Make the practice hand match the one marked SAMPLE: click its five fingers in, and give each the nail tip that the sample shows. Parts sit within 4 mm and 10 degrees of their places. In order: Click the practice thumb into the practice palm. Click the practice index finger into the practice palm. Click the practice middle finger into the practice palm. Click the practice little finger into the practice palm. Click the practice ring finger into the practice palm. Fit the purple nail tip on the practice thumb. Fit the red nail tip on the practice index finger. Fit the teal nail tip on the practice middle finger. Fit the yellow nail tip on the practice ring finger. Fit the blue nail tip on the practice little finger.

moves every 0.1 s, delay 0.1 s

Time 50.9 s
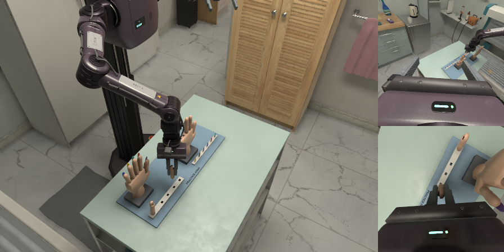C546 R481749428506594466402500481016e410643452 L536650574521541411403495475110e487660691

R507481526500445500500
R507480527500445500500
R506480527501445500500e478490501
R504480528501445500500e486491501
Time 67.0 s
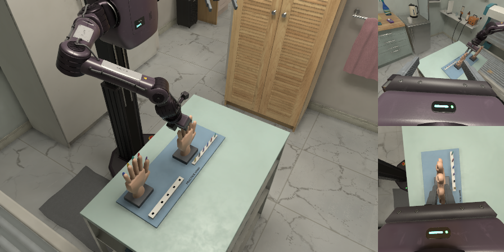C546 R491730469526588539584500445017e406633452 L536650574521541411403495474110e488660691

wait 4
R498499500
hold
R498499500
hold
hold
R498502500
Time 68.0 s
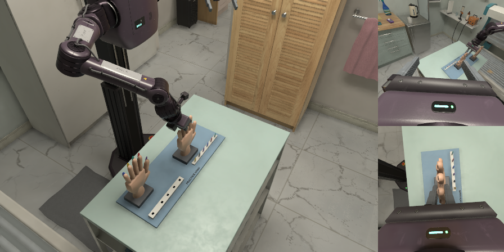C546 R491730469526588539584500445017e405633452 L536650574521541411403495474110e488660691

R499505500
R499508501
R499510501
R499511501
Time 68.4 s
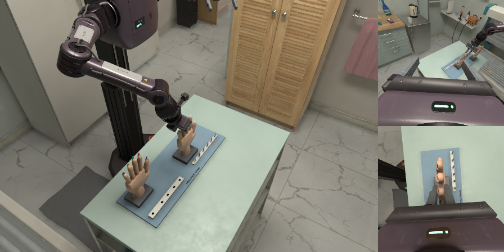C546 R491731469526588539584499445017e406634452 L536650574521541411403495475110e488660691

hold
R498507501
R498504500
R498503500
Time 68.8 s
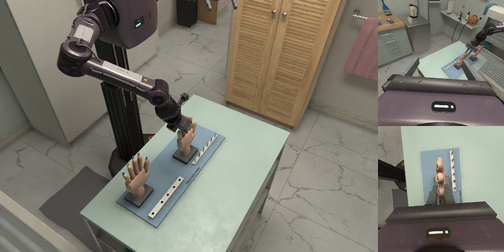C546 R491731469526588539584499445017e407634452 L536650574521541411403495475110e488660691

hold
hold
R498501500
R498499500
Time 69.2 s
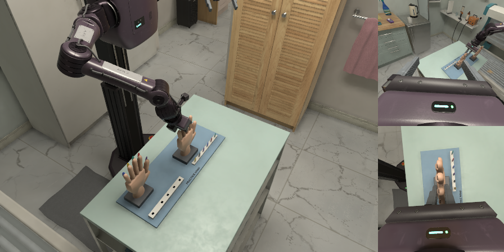C546 R491731469526588539584500445017e406634452 L536650574521541411403495474110e488660691

hold
hold
hold
R498499500500500500513
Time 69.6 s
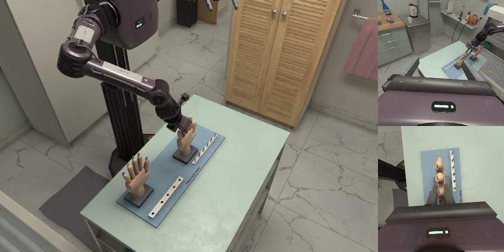C546 R491731469526588539584500445017e406634452 L536650574521541411403495474110e488660691

hold
hold
hold
hold
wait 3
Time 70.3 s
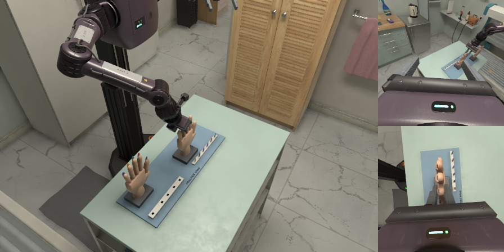C546 R491731469526588539584500445022e406634452 L536650574521541411403495474110e488660691

hold
hold
hold
hold
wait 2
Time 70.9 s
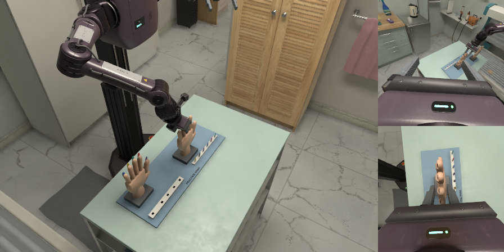C546 R491731469526588539584500445030e406634452 L536650574521541411403495474110e488660691

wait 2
R498494499
R496488496500501500500
R494479491500505500500
R494473488500511499495
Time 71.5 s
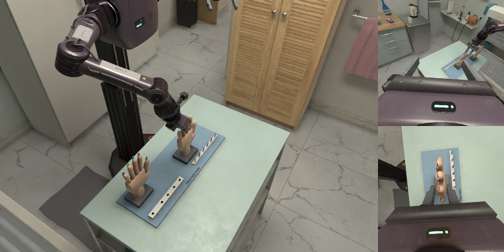C546 R490728467526588539583500444030e404633452 L536650574521541411403495474110e488660691

R499474486500524499500
R504478487500537499500
R509485489499545499500
R514493491498549500500e494500501
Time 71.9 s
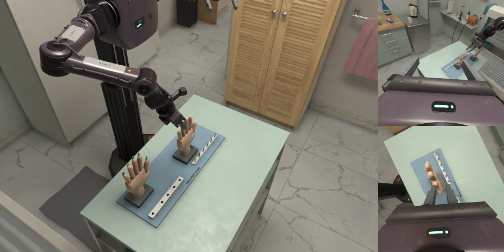C546 R491717461541588524552499414025e392634453 L536650574521541411403495475110e488660691

R519501495498550503500e520495497
R522507499498551506500
R522513503499550508500
R522516506500549508500
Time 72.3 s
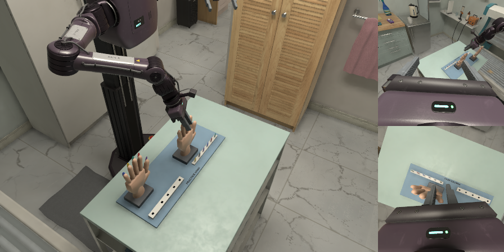C546 R501720459537591485470496405025e406632452 L536650574521541411403495474110e488659691

R522519509502549509500
R521522512504550508500
R518526515506551507500e573517530
R515531516506552506500e566513537 Le501498501
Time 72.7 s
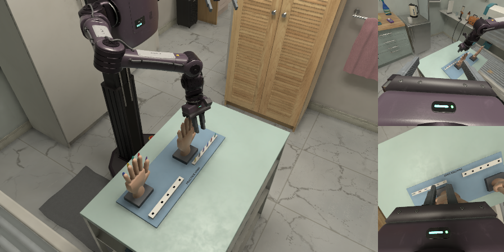C546 R510730464508596473413493451025e439637461 L536650574521541411403495474110e487660691

R513535516506551504500e556518539
R510539516505551502500e546525539
R505543516504548501500e536526538
R503542514503542500500e525531534
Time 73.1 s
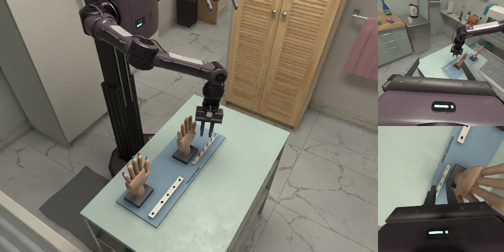C546 R515745470487598482402490516025e456643473 L536650574521541411403495474110e487660691

R500532510502531499500
R498521506501519499500
R498509502500509500500
R498502501
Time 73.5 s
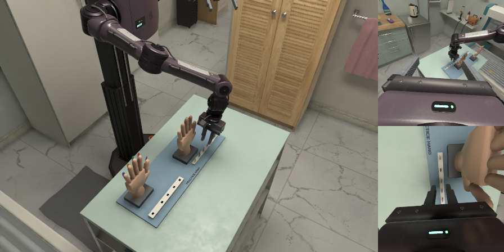C546 R516758474481598491417489554025e464655484 L536650574521541411403495474110e487660691

hold
R498499500500500499500
hold
hold
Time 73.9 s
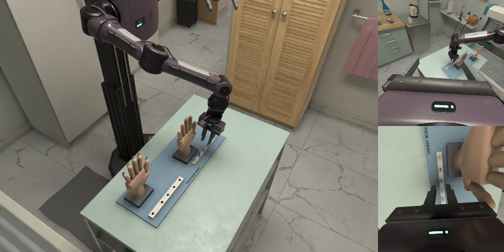C546 R516758474482598491417490555025e463655484 L536650574521541411403495474110e487660691

hold
hold
R498499499
R497499499
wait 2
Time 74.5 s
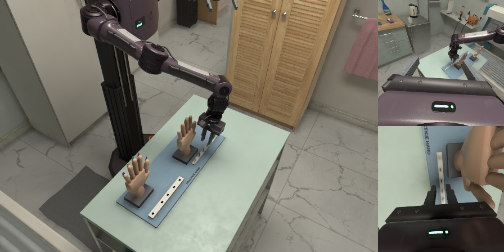C546 R516758474482598491417490554025e463655483 L536650574521541411403495474110e487660691

hold
R497506499
R495513498
R493519498
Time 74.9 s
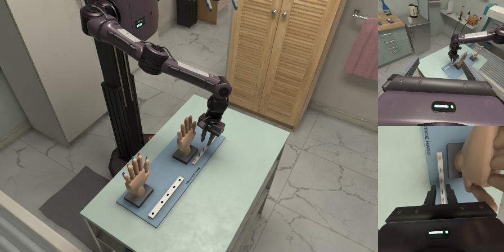C546 R515761474482598491417490555025e463656484 L536650574521541411403495474110e487660691

R494521498
R495518499
R496511499
R497505500
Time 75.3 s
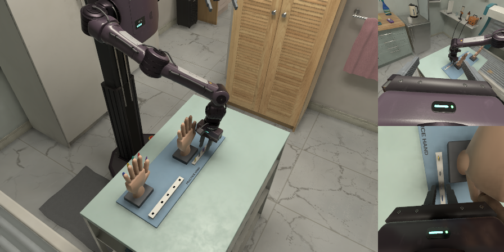C546 R514768473482598491417489555025e464661487 L536650574521541411403495474110e487660691

R497501500
hold
R498499500500500500476
hold
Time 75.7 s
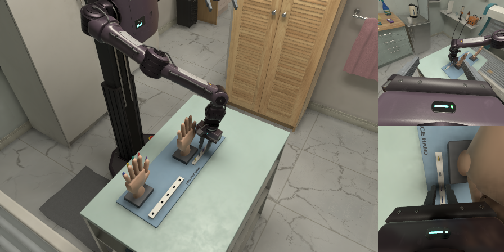C546 R514769473482598491417490555025e464662487 L536650574521541411403495474110e487660691

hold
hold
hold
hold
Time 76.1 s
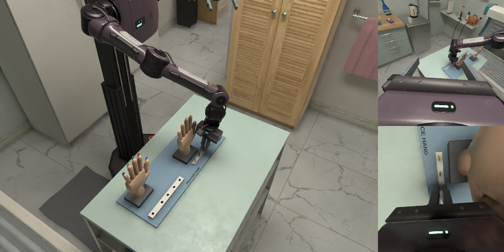C546 R514769473482598491417489554003e464662488 L536650574521541411403495474110e487660691

hold
hold
R498492499
R499485499
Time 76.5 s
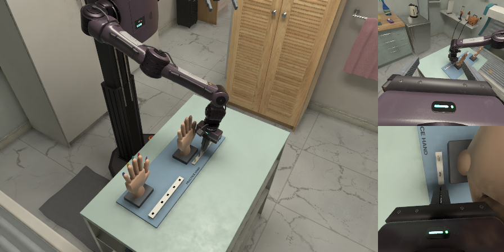C546 R514768473482598491417490554002e464661487 L536650574521541411403495474110e487659691

R501482500
R501482501
R501487504
R502492505
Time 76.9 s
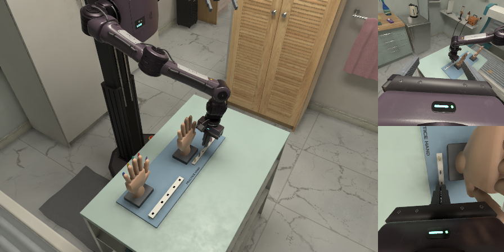C546 R515761473482598491417490555002e463657484 L536650574521541411403495475110e487660691

R500497504
hold
hold
hold
R499492503500493500500
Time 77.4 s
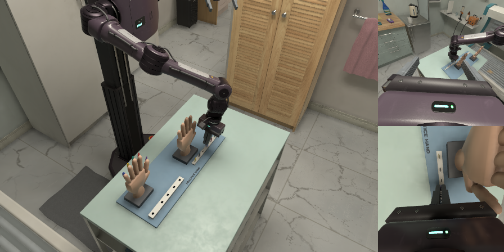C546 R516761474482598491417490555002e464657485 L536650574521541411403495474110e487660691

R500483507501484499500
R501473511502472498500
R500467514503462498500e493467483
R499466516504456498500
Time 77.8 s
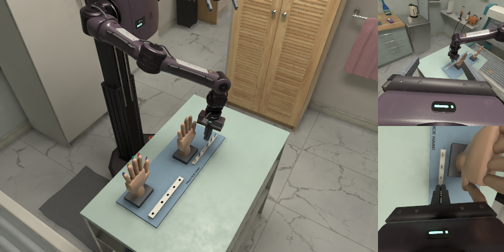C546 R517754477486598488406490532002e461651480 L536650574521541411403495475110e487660691

R498469516506453499500
R496474514506452500500
R495478512506452501500
R494481511506453502500
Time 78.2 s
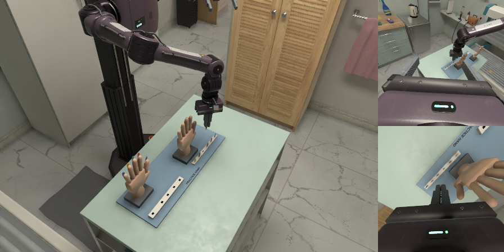C546 R516740485497599490411492455002e455634472 L536650574521541411403495475110e487660691

R492482510506453503500e495479498
R490484508505452504500e498478502
R490485508504452504500e500479505
R489487506503452505500e502484506
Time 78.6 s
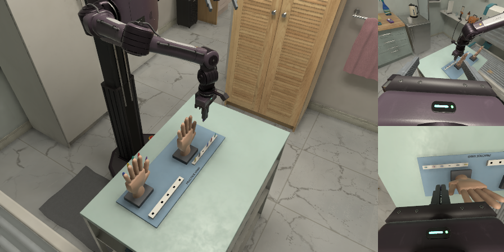C546 R513732489497600496465495407002e453624472 L536650574521541411403495475110e487660691

R489488504502452506500e503492505
R488491502501452507500e503493505
R486494500500453506500e502494504
R485496497499454506500e502494504
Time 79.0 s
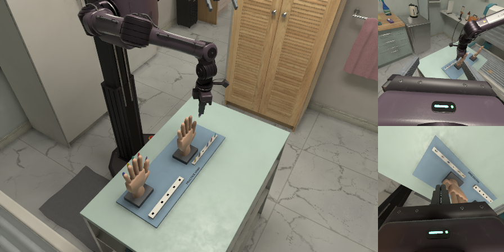C546 R509728491491599494537497407002e454620474 L536650574521541411403495474110e487659691

R486498495498457505500e500495502
R488500496499468504500e499500499
R491501497499480502500
R495501498499490501500
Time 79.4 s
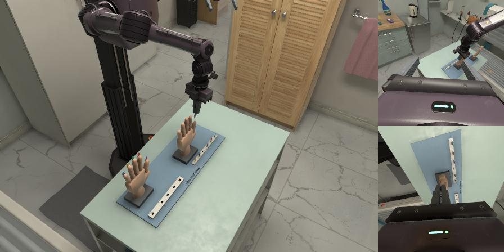C546 R504727489490599487578500438002e453619474 L536650574521541411403495475110e487659691

hold
hold
hold
R499502502
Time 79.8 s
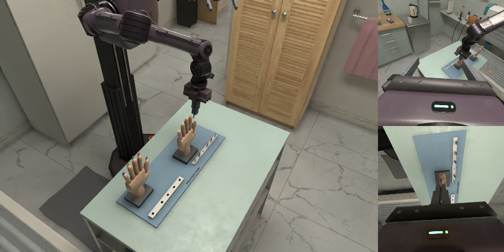C546 R503728489490598485584500445002e453619474 L536650574521541411403495475110e487659691

R500505504
R500507504501499499500
R499507502
R498508499500500500500
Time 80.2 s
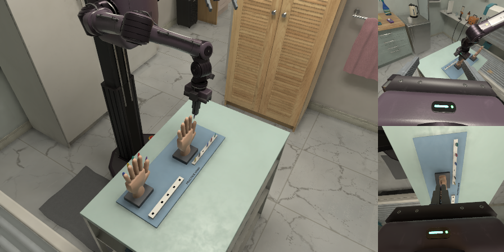C546 R504730490491599486584500445002e454620474 L536650574521541411403495474110e487659691

R497510497
R497509496
R498506496
R499503498
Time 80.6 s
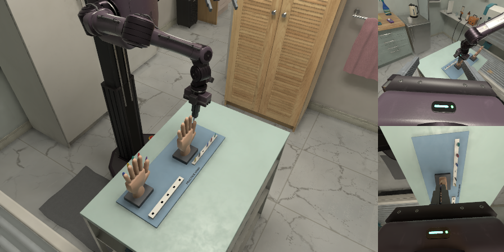C546 R503734489490598486584500446002e455623474 L536650574521541411403495474110e487659691

R498502499
R498502499
R498503499
hold
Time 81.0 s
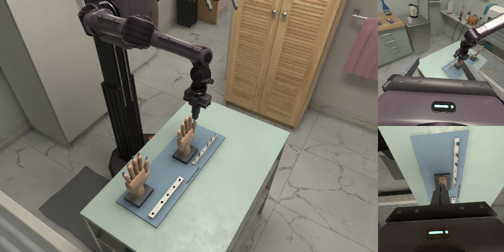C546 R503735489490598486584500445002e455623474 L536650574521541411403495475110e487659691

hold
hold
R498499499
R499497500
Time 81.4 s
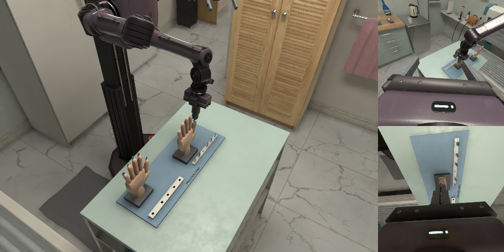C546 R503735489490598486584500446002e455623474 L536650574521541411403495474110e487659691

R499497500
hold
R499499499
R498501499
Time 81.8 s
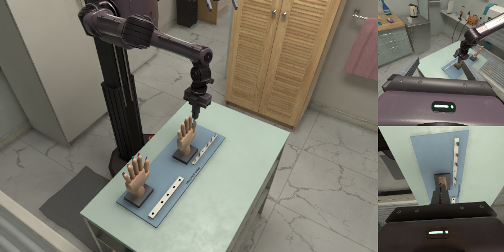C546 R504735489490598486584500445002e455623474 L536650574521541411403495474110e487659691

R498503498
R498504498
hold
hold
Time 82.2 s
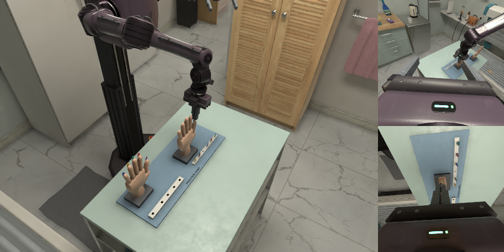C546 R503736489490598486584500445002e455624474 L536650574521541411403495474110e487659691

hold
R499501499
R498502499
R498503499
R498502499500500500514
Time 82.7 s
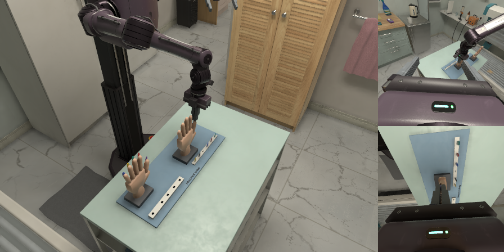C546 R503737488490598486584500445002e455624474 L536650574521541411403495474110e487659691

R499501499
hold
R499500499500500499500
hold
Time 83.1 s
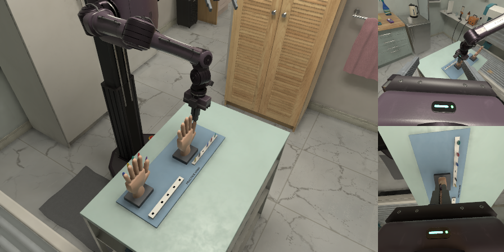C546 R503737488490598486584500445012e455624474 L536650574521541411403495474110e487659691

hold
hold
hold
R499493501
R499486502500501500500
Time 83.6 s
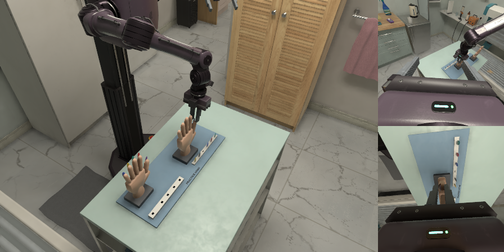C546 R503737488491599486584500445016e455624473 L536650574521541411403495474110e487659691

R500479503500504500500
R500475504501510499508
R501478504502523498500
R501486503503535498500
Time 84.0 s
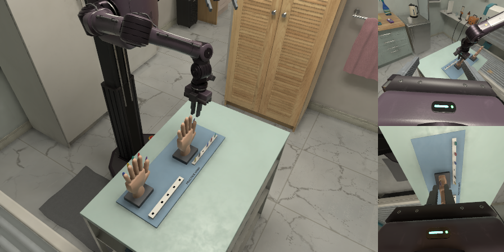C546 R504728490490599488577499436016e452620472 L536650574521541411403495475110e487659691

R502494502503543497500
R503499501502548495500
R506503500501550494500
R509507500501550495500
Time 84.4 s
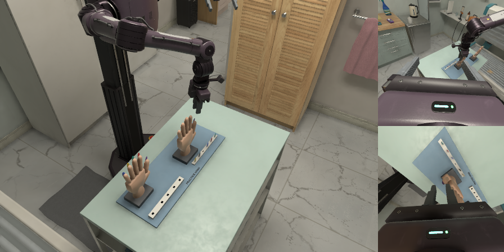C546 R506725491492600498520500402024e448626468 L536650574521541411403495474110e487659691

R511511499500549495500e499517496
R513514499498549494500e502517499
R514517499497550495500e505519501
R515520499497550495500e509522506 Le503500499
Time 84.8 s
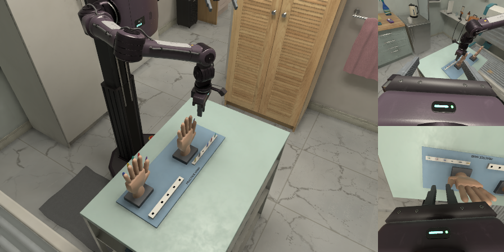C546 R511730490498600501455500411024e448632466 L536650574521541411403495474110e487659691

R514522499495550496500
R513524499495549497500
R513525499495549498500
R511528500494549499500
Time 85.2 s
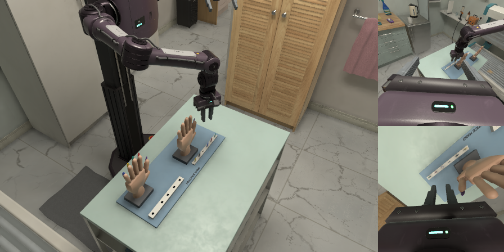C546 R518740490502600494406500466024e453642470 L536650574521541411403495474110e487660691

R510530501494548500500
R508531501495544501500
R505524501496533501500
R502515501497521500500
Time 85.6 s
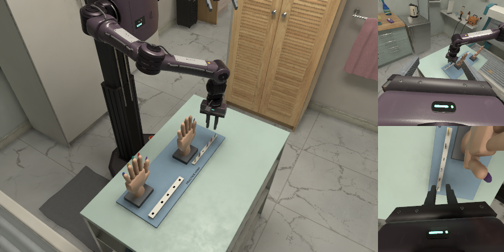C546 R524755490493599486410499543024e464656485 L536650574521541411403495474110e487660691

R500507500498510500500
hold
hold
hold
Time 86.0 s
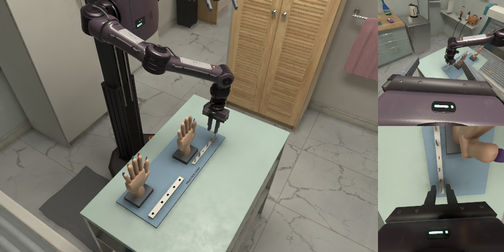C546 R524758490490598485416500555024e465658488 L536650574521541411403495474110e487660691

R498506498
R497513497
R496519496
R496521496500500499500
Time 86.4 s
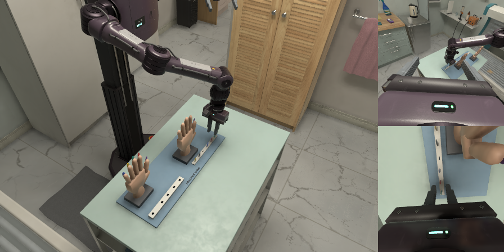C546 R524761490490598485416500554024e465660489 L536650574521541411403495474110e487660691

R496518497
R497511498
R497505499
hold
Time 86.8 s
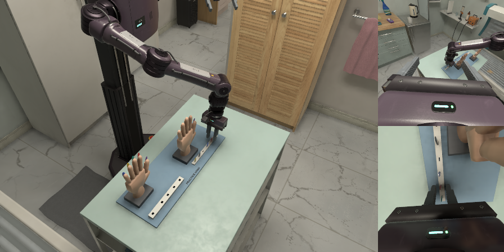C546 R523768488491598485416500554024e465664492 L536650574521541411403495474110e487660691

hold
R498499500500500500476
hold
R498499500
hold
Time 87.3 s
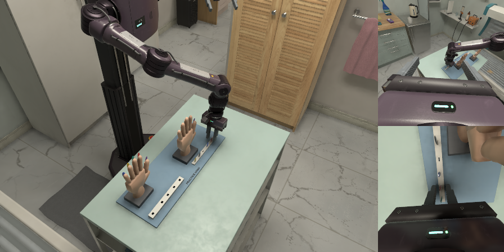C546 R523769488491598485416500554016e465664492 L536650574521541411403495474110e487660691

hold
hold
hold
hold
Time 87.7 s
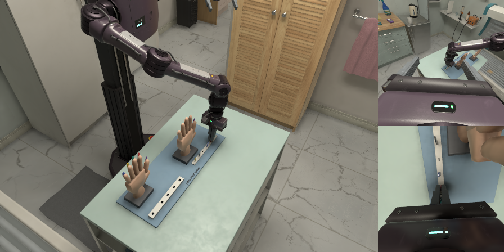C546 R523769488491598485416500554002e465664492 L536650574521541411403495474110e487660691

R498492500
R498485500
R499481500
R500482502
